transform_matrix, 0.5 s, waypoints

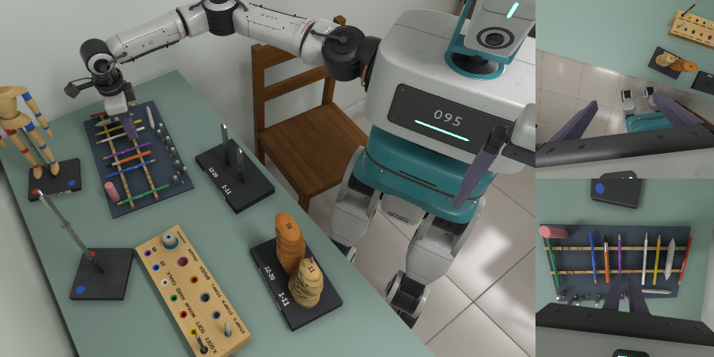R 285 -726 77, -7 -3 -100, -66 -75 7, 16. L 349 129 418, 0 0 -100, 0 -100 0, 128. Base. Camera 761 -12 884, -52 -31 -80, -51 86 0
right matrix: 0.749 -0.659 -0.072 0.285 -0.662 -0.749 -0.030 -0.726 -0.035 0.070 -0.997 0.077; gripper: 0.016
left matrix: 1.000 0.000 -0.001 0.349 0.000 -1.000 -0.002 0.129 -0.001 0.002 -1.000 0.418; gripper: 0.128
base: 0.000 0.000 0.000

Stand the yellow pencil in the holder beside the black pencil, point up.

right matrix: 0.836 -0.538 -0.111 0.260 -0.549 -0.817 -0.177 -0.805 0.005 0.208 -0.978 0.065
left matrix: 1.000 0.000 -0.001 0.350 0.000 -1.000 -0.001 0.129 -0.001 0.001 -1.000 0.417
